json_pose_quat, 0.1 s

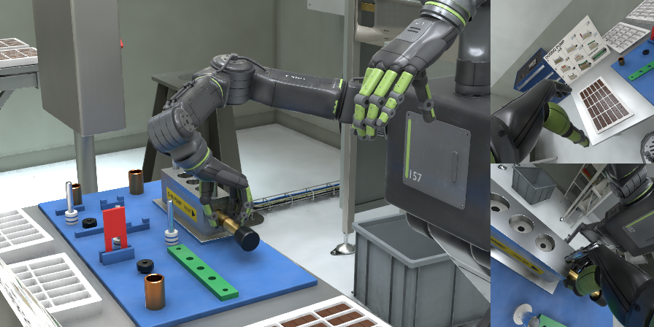R 413 -217 55, 0 4 -100, -100 -3 0, 16, tips 16 30 124, 21 61 126, 4 61 126, -12 61 122, -27 56 109. L 372 209 343, 0 0 -100, -100 0 0, 96, tips 15 12 123, 21 -106 124, 4 -106 125, -13 -107 122, -28 -104 102. Base. Camera 1031 991 625, -46 -83 -32, -87 49 -1
{"right": {"position": [0.413, -0.217, 0.055], "rotation": [0.016, -0.718, 0.695, 0.014], "gripper": 0.016, "thumb": [0.016, 0.030, 0.124], "index": [0.021, 0.061, 0.126], "middle": [0.004, 0.061, 0.126], "ring": [-0.012, 0.061, 0.122], "little": [-0.027, 0.056, 0.109]}, "left": {"position": [0.372, 0.209, 0.343], "rotation": [0.001, 0.708, -0.707, 0.000], "gripper": 0.096, "thumb": [0.015, 0.012, 0.123], "index": [0.021, -0.106, 0.124], "middle": [0.004, -0.106, 0.125], "ring": [-0.013, -0.107, 0.122], "little": [-0.028, -0.104, 0.102]}, "base": [0.000, 0.000, 0.000]}

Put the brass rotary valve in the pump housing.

{"right": {"rotation": [0.016, -0.718, 0.696, 0.013], "gripper": 0.022, "thumb": [0.016, 0.026, 0.124], "index": [0.021, 0.065, 0.126], "middle": [0.004, 0.065, 0.126], "ring": [-0.012, 0.066, 0.122], "little": [-0.027, 0.059, 0.109]}}
